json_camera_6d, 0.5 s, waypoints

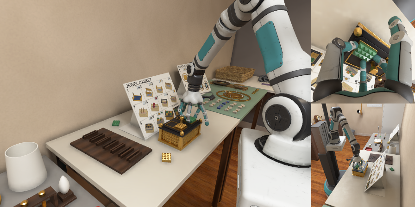R 179 74 1010, -5 94 34, -84 15 -52, 49, tips 0 -34 147, 89 -29 145, 21 28 146, -16 23 145, -93 -30 144. Base. Camera 518, 5 -94 -35
{"arm": {"position": [0.179, 0.074, 1.010], "rotation": [0.540, 0.315, -0.780, -0.840, 0.147, -0.522], "gripper": 0.049, "thumb": [0.000, -0.034, 0.147], "index": [0.089, -0.029, 0.145], "middle": [0.021, 0.028, 0.146], "ring": [-0.016, 0.023, 0.145], "little": [-0.093, -0.030, 0.144]}, "base": [0.000, 0.000, 0.000]}

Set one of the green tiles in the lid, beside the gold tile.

{"arm": {"position": [0.179, 0.075, 1.010], "rotation": [0.540, 0.318, -0.779, -0.840, 0.152, -0.521], "gripper": 0.057, "thumb": [0.000, -0.037, 0.147], "index": [0.090, -0.029, 0.145], "middle": [0.025, 0.033, 0.147], "ring": [-0.018, 0.026, 0.145], "little": [-0.092, -0.030, 0.144]}, "base": [0.000, 0.000, 0.000]}
